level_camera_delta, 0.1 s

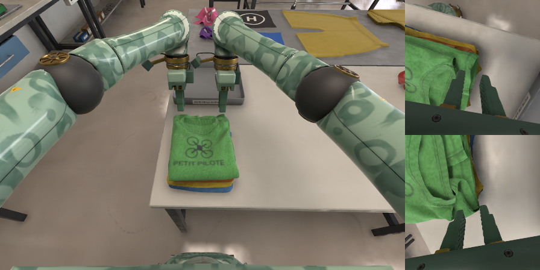R 64 408 413, 0 95 -31, 0 31 95, 24. L -70 407 417, 1 95 -31, -1 31 95, 24. Base. Head 0 54. Camera 516, 0 81 59, 100 0 0

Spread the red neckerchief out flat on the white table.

R499494509508500500500 L499493506508500500500
